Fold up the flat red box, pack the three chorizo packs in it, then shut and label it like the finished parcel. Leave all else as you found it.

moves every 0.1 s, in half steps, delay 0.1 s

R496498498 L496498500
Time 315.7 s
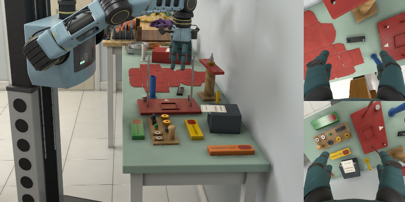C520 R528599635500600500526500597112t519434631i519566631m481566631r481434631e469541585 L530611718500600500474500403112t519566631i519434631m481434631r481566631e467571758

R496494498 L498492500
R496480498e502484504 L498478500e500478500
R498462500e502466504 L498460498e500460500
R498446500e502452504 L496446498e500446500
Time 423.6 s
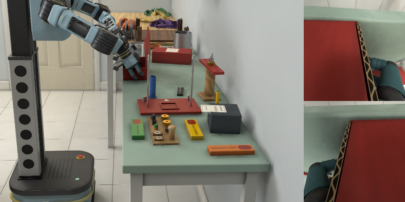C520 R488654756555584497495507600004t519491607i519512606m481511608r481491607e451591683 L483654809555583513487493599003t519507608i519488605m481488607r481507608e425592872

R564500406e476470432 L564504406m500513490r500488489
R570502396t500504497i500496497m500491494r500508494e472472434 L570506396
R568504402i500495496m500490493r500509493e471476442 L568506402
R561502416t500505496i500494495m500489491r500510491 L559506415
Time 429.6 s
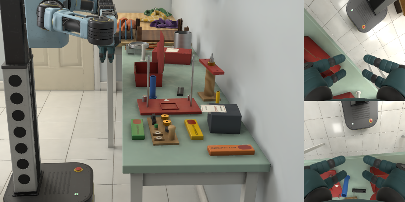C520 R452621705500600500502500600033t519476609i519525609m481525609r481476609e454570631 L445622764501600501416500554034t519525610i519475610m481475609r481525609e428578839

B501438507
B500436507
B500434508
B501432508
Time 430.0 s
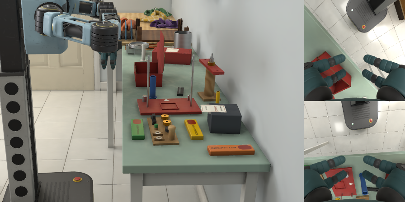C520 R457621676500600500499500600033t519476609i519525609m481525609r481476609e461570600 L448622735501600501415500552034t519525610i519475610m481475609r481525609e430578807

B501430508
B501429508
B501428508
B501428508
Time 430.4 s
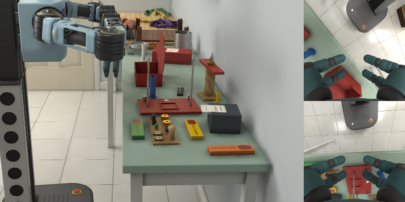C520 R462621647500600500497500600033t519476609i519525609m481525609r481476609e469570571 L453622706501600501413500550034t519525610i519475610m481475609r481525609e432578778

B500428508
B500429509
B501430509
B501431508
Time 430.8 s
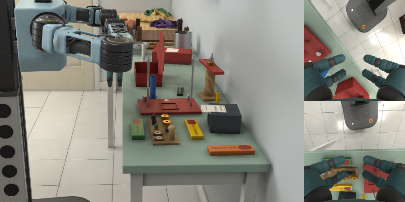C520 R468621618500600500494500600033t519476609i519525609m481525609r481476609e477570543 L457621677501600501412500548034t519525610i519475610m481475609r481525609e435578749

B501432507
B501434507
B501437507
B500440507
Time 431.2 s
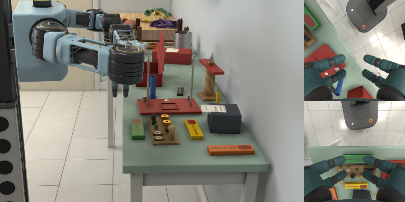C520 R475621595500600500492500600033t519476609i519525609m481525609r481476609e483570523 L462622653501600501411500546034t519525610i519475610m481475609r481525609e438578728

B500443507
B501446507
B501450506
B500454505
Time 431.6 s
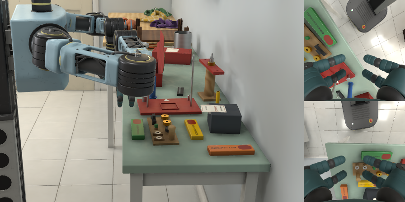C520 R480621573500600500490500599033t519476609i519525609m481525609r481476609e491570500 L467621631501600501410500544034t519525610i519475610m481475609r481525609e441578704

B500458505
B500463504
B500468504
B500473503
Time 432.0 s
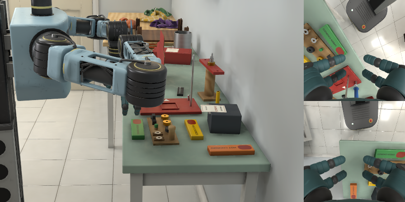C520 R485621557500600500489500599033t519476609i519525609m481525609r481476609e496570484 L470621614501600501410500543034t519525610i519475610m481475609r481525609e444578687

B500477503
B500482502
B500488501
B500493501
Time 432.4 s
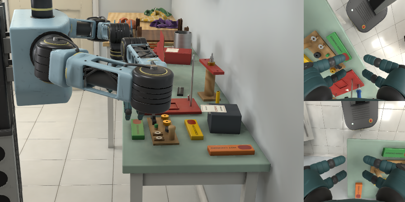C520 R487621548500600500488500599033t519476609i519525609m481525609r481476609e500570474 L472622606500600501409500542034t519525610i519475610m481475609r481525609e445578677

hold
hold
hold
hold
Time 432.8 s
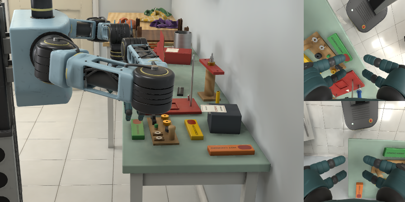C520 R488621548500600500488500599033t519476609i519525609m481525609r481476609e500570473 L472622606501600501409500542034t519525610i519475610m481475609r481525609e446578675

hold
hold
Lt500503505i500497505m500497505r500504505
Lt500514515i500485515m500486515r500515515
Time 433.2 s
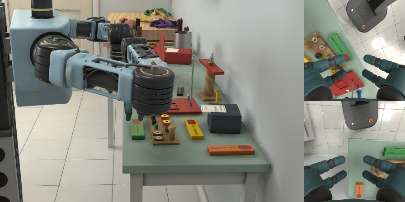C520 R488621548500600500488500599033t519476609i519525609m481525609r481476609e500570473 L472622605501600501409500542035t519526611i519475611m481474610r481525610e446578675

Lt500527520i500470520m500471521r500530521
Lt500535516i500465517m500466517r500534517
Lt500525507i500471508m500471508r500529508
Lt500512502m500483502
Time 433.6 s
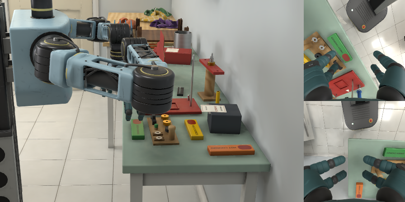C520 R488621548500600500488500599033t519476609i519525609m481525609r481476609e500570473 L472622606501600501409500542104t519561631i519441631m481442631r481559631e446578675

Lt500505500
Lt500503500
Ri500500501m500500501
Rt500496505i500504505m500504505r500496505
Rt500485516i500515516m500515516r500485516
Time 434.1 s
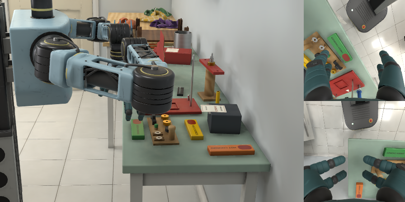C520 R488621548500600500488500599034t519475610i519525610m481525610r481475610e500570473 L472622606501600501409500542112t519566631i519434631m481434631r481566631e446578675

Rt500472521i500530521m500530521r500470521
Rt500465516i500534517m500534517r500465517
Rt500475507i500529508m500529508r500471508
Rt500488502
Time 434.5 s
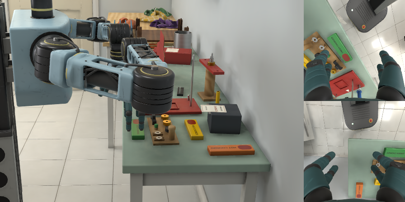C520 R488621548500600500488500599103t519439631i519559631m481559631r481441631e500570473 L472622606501600501409500542112t519566631i519434631m481434631r481566631e446578675

Rt500495500
Rt500497500i500502500m500502500
R500500500t500501499i500496500m500495500r500504500 L500500498t500497500i500504500m500504500r500495500
R522502499t500512499i500487500m500487500r500513500 L522502493500494500500t500488500i500512500m500512500r500487500
R550506499t500512500m500487500 L555504485500488500500i500512500m500512500r500487500
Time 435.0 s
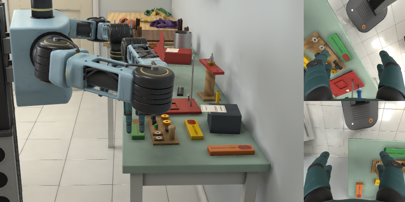C520 R488621548500600500488500599112t519436631i519564631m481564631r481436631e500570473 L473622605501600501409500542112t519564631i519436631m481436631r481564631e446579675

R584510499t500512500i500488500m500488500r500512500 L590508477500480500500t500489500i500512500m500511500r500488500
R608514499500502500500t500512500i500488500m500488500r500512500 L612510471500476500500t500490500i500511500m500511500r500488500
R618516497t500512500i500488500m500488500r500512500 L622510467498474498500t500489500i500512500m500511500r500488500
R620514497t500502500i500497500m500496500r500503500 L624510467498472498500t500490500i500511500m500511500r500488500
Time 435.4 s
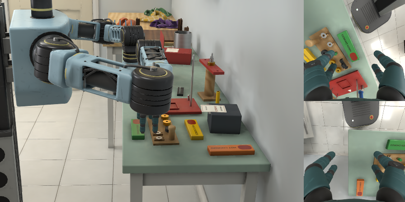C520 R500623548499600500488500599085t519450631i519551631m481550631r481449631e500571472 L486623602499600501406499533087t519551632i519448631m481448631r481551631e453580669

R618514497t500505500i500491500m500490500r500509500 L624510467498472498500t500492500i500504500m500509500r500495500
R618514499t500501500i500499500m500499500r500501500e513500525 L624510467500472496500t500496500i500504500m500504500r500495500
R618514499500502496500t500505500i500494500m500494500r500506500e516500533 L622512469500474496500t500501500i500501500m500499500r500499500
R618514499t500502500i500499500m500500499r500501500e518500539 L618514473500476496500t500497500i500507500m500505500r500493500
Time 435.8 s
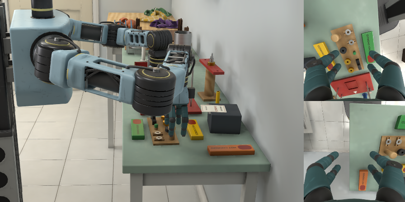C520 R525626548499600499489500599069t519457631i519542631m481541631r481458631e502572476 L511625596499600501401498514067t519540632i519457631m481459632r481541631e466579654

R620514499t500503500i500495500m500495500r500505500e517500543 L611522483498484496500t500498500i500502500m500501500r500499500
R620514501t499500500i500500499m500501500r500500499 L605528492i500503500m500503500r500497500
R606512500t500499500i500501500r500499500 L592530500r500501500
R584508501t500499500i500502500r500498500 L576528501
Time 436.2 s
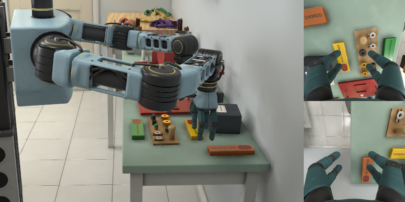C520 R546629548499600499490500599064t518460631i519540631m481539631r481460631e505572485 L531629593498600500400498505062t519539632i519461631m481461632r481538631e473578640

R550504501502502496500i500501500 L548520501
R522500501 L522510501r500501500
L506502502
L500498502500500498500
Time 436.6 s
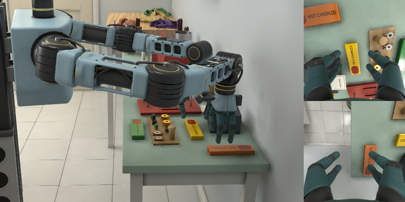C520 R555631548499600500490500600066t518459631i519541631m481541631r481459631e506572489 L539633593499600500400499505061t519539632i519461631m481461632r481538631e475578634

hold
hold
L502530502
L506560504
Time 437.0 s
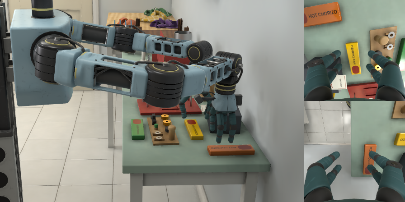C520 R555631548500600500490500600066t518459631i519541631m481541631r481459631e506572489 L540633593500600500400500505061t519539632i519461631m481461632r481539631e475578634

L504580504
L502580504
L498570502
L496554502
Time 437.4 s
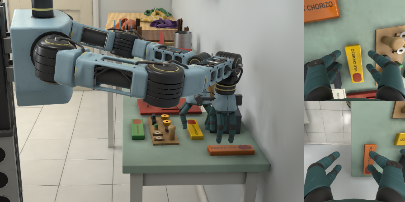C520 R555631548500600501490500600066t518459631i519541631m481541631r481459631e506572488 L541645594500600500400500505061t519539632i519461631m481461632r481539631e474583631

L496532502
hold
hold
hold
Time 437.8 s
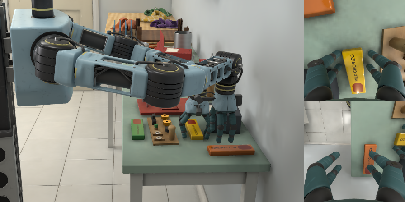C520 R555631548500600501490500600066t518459631i519541631m481541631r481459631e506572488 L541652594500600500400500505061t519539632i519461631m481461632r481539631e473586629

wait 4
L496498502
hold
hold
Lt500496500i500505500m500504500r500495500
hold
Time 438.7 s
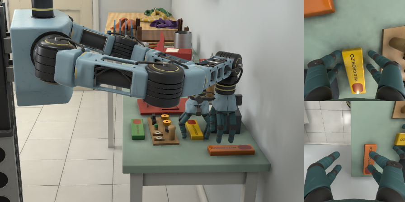C520 R555631548500600501490500600066t518459631i519541631m481541631r481459631e506572488 L541652594500600500400500505060t519538632i519462631m481462632r481538631e473586629

Lt500496500m500504500r500495500
Lt500495500i500505500m500505500r500495500
Lt500495500i500505500m500505500r500495500
Lt500495500i500505500m500505500r500495500
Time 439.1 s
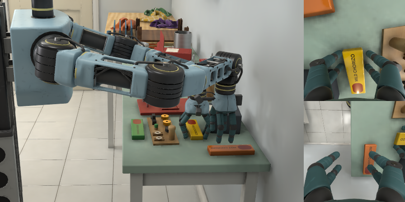C520 R555631548500600501490500600066t518459631i519541631m481541631r481459631e506572488 L541652594500600500400500505050t519533632i519466631m481466632r481533631e473586629

Lt500494500i500505500m500505500r500495500
Lt500494500i500500499m500506500r500500499
Lt500494500m500506500r500501500
Lt500499500m500506500r500501500
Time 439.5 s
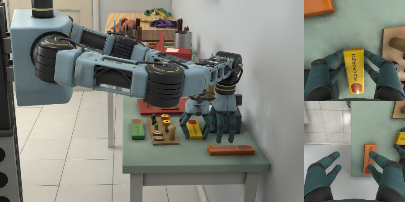C520 R555631548500600501490500600066t518459631i519541631m481541631r481459631e506572488 L541652594500600500400500505043t519527632i519468631m481471632r481531631e473586629

Lt500496498i500507499m500505498r500494499
Lt500493498i500513498m500510497r500489498
Lt500489497i500517497m500514496r500484497
Li500515497r500486497
hold
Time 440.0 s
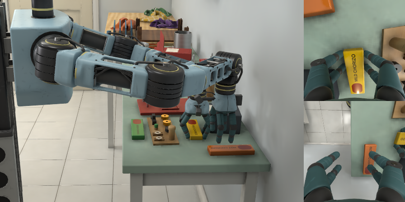C520 R555631548500600501490500600066t518459631i519541631m481541631r481459631e506572488 L541652594500600500400500505040t519526631i519470631m481473631r481530631e473586629

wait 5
L496494502500498500500
L490468499500488500500e503484514
L484434499500478500500e504472528
L480386499500474500500e506454536
R500498508 L472354500500476500500
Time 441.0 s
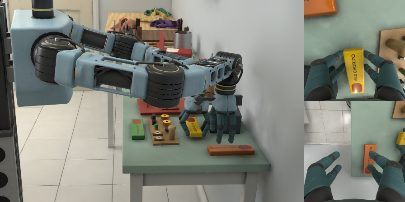C520 R555631548500600501490499600066t518459631i519541631m481541631r481459631e506573488 L540646594500600500400500497040t519526631i519470631m481473631r481529631e474582634

R509508549 L431370508500484500500
R519526589 L385410517
R520558599498498500500 L350454529500498502500
R515582579 L338480534500502502500e440514605
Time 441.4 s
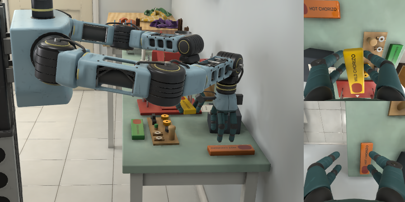C520 R558633557500600501490499600066t518459631i519541631m481541631r481459631e508575502 L526625595502600500401502488040t519526631i519470631m481473631r481529631e469579650

R508564539 L336488530e436512592
R502526508 L334488526500504504500e433508584
R496500496 L332486524e431504574
L334486526
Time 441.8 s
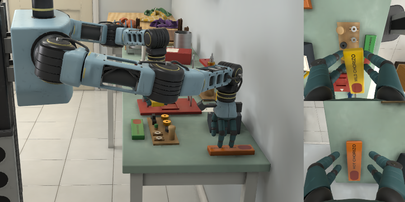C520 R559643564500600499490500599066t518459631i519541631m481541631r481459631e507578508 L498623600502600500401502490040t519526631i519470631m481473631r481529631e456580666

L354488525502502504500
L383490521
L427494512
L464498504
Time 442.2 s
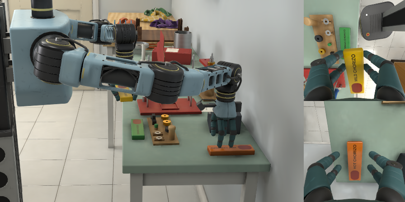C520 R559642564500600500490500599066t518459631i519541631m481541631r481459631e507578508 L476621604502600500400502491040t519526631i519470631m481473631r481529631e448580673

hold
hold
L498498500
hold
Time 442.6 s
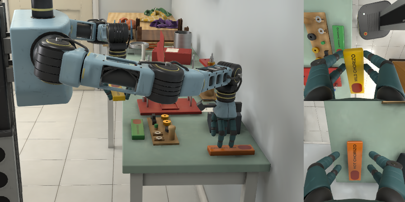C520 R559642564500600500490500599066t518459631i519541631m481541631r481459631e507578508 L471621604500600500400500491040t519526631i519470631m481473631r481529631e446580675

hold
R498498498 L500498498
hold
hold
R498498498
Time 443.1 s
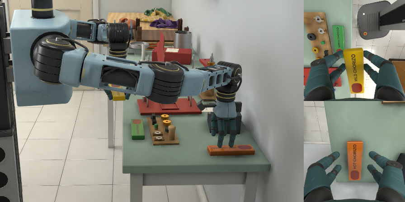C520 R559642564500600500490500599066t518459631i519541631m481541631r481459631e507578508 L472621604500600500400500491040t519526631i519470631m481473631r481529631e446580675

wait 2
R496524498t500505500i500495500m500495500r500505500
R496546500
R496558500500502500500t500505500i500495500m500495500r500505500
R496552500t500505500i500495500m500495500r500505500
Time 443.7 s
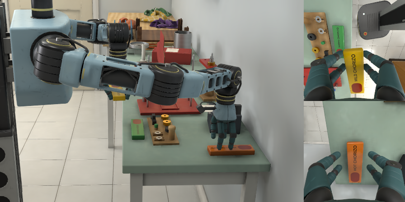C520 R559646564500600500490500599060t518462631i519538631m481538631r481462631e507579509 L471621604500600500400500491040t519526631i519470631m481473631r481529631e446580675

Rt500505500i500495500m500495500r500505500
R496510498t500505500i500495500m500495500r500505500
R498498498t500505500i500495500m500495500r500505500
Rt500505500i500495500m500495500r500505500
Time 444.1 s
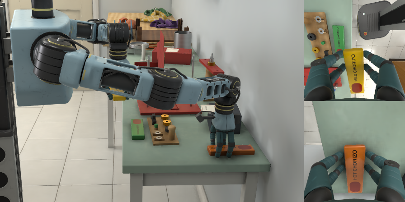C520 R559653564500600500490500600048t518468631i519533631m481532631r481467631e506582510 L472621604500600500400500491040t519526631i519470631m481473631r481529631e446580675

Rt500505500i500495500m500495500r500505500
Rt500502500i500495500m500495500r500505500
Rt500499500i500501500m500501500r500502500
R496492498t500504499i500495499m500495499r500505499e502490500
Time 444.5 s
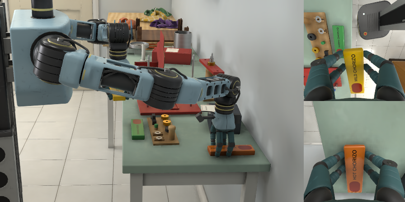C520 R559652564500600500490500600042t518471631i519530631m481529631r481471631e506582510 L472621604500600500400500491040t519526631i519470631m481473631r481529631e446580675

R492462496t500508498i500490498m500489498r500510498
R486424493500498500500t500510497i500485496m500485496r500514496
R471382486t500509498
R449358481502504500500i500486497
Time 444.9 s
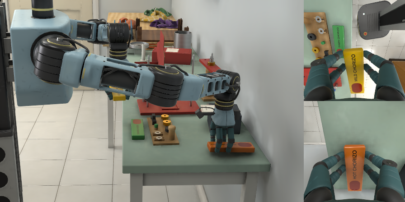C520 R558645564500600500490500599040t518473630i519529631m481529631r481473631e507577505 L472621604500600500400500491040t519526631i519470631m481473631r481529631e446580675

R410376472502528500500e499452412
R374414468500554500500e488468401
R348456465500574502500e482490409
R338480464500584502500e477500418
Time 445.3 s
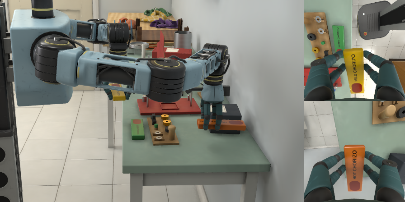C520 R541625559502600500510499600039t518473631i519528631m481528631r481473631e506571488 L471621604500600500400500491040t519526631i519470631m481473631r481529631e446581675

R336488466500588504500e476502430
R336490466500588504500
R336488466500590504500
R336488466500588504500
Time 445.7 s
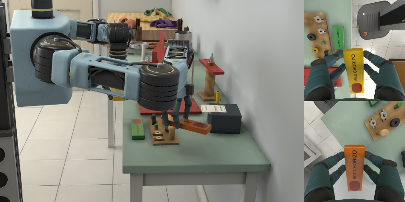C520 R513623553502600500559499581039t518473631i519528631m481528631r481473631e502571476 L472621604500600500400500491040t519526631i519470631m481473631r481529631e446581675

R354488469500580504500
R381490475500564502500
R427494484500540502500
R464498492
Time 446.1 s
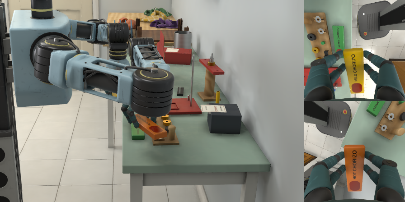C520 R491621548501600500587499550039t518473631i519528631m481528631r481473631e500572472 L471621604500600500400500491040t519526631i519470631m481473631r481529631e446581675

hold
hold
hold
hold
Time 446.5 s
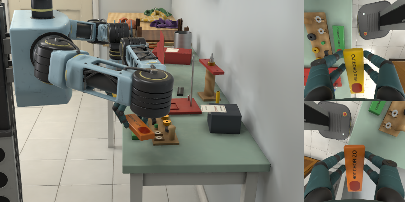C520 R487621547500600500590500543039t518473631i519528631m481528631r481473631e500572472 L472621604500600500400500491040t519526631i519470631m481473631r481529631e446581675

hold
hold
R498500502
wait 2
R498498500
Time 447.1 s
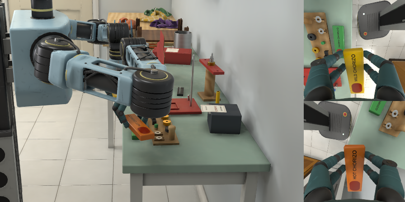C520 R487621547500600500590500543039t518473631i519528631m481528631r481473631e500572472 L472621604500600500400500491040t519526631i519470631m481473631r481529631e446581675

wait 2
B500501500
B500505499
B500512498
B501518497
